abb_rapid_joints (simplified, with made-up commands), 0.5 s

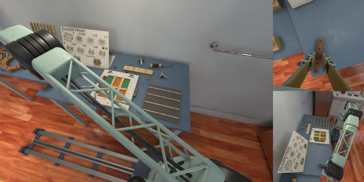R joints -68 72 37 0 71 95, 432 1016 907, 0 1 -100, -44 -90 -1, 27. Torso joints 163. Base. Camera 50 227 1581, 55 13 -82, 24 -97 0
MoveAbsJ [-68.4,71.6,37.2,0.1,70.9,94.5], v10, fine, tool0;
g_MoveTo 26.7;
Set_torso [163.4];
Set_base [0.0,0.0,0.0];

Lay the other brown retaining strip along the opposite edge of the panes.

MoveAbsJ [-65.9,59.7,61.2,-0.2,59.0,88.1], v200, fine, tool0;
g_MoveTo 18.9;
Set_base [0.0,0.1,0.0];
